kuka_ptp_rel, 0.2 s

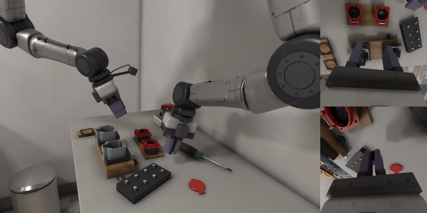R joints -11 28 -44 102 25 -71 14, 187 -135 65, -11 21 -97, 47 -85 -24, 9. L joints 24 37 -98 119 3 -59 43, 198 52 157, 23 -39 -89, -84 -55 2, 48. Torso joints 630. Base. Camera -353 -271 372, 91 30 -30, 33 -94 4

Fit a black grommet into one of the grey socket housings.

R: PTP_REL {A1 5.41, A2 0.26, A3 -2.39, A4 -0.26, A5 16.16, A6 0.31, A7 -14.80}
R: GRIP(0.0)
L: PTP_REL {A1 -1.79, A2 0.35, A3 0.54, A4 0.01, A5 -6.06, A6 3.99, A7 0.58}
L: GRIP(34.1)
